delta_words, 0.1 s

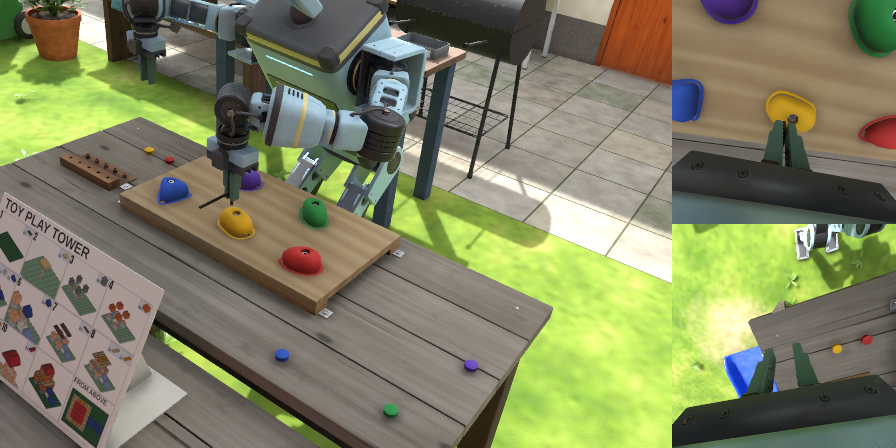R -453 729 1797, 0 100 0, 75 0 -66, 25. L -154 764 1273, 0 100 0, 77 0 -64, 6. Base. Camera 1684, 5 54 84, 100 -9 0

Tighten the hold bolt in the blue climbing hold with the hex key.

R left 1 L left 49 up 8 away 32 ccw 2 close 6 B500500500
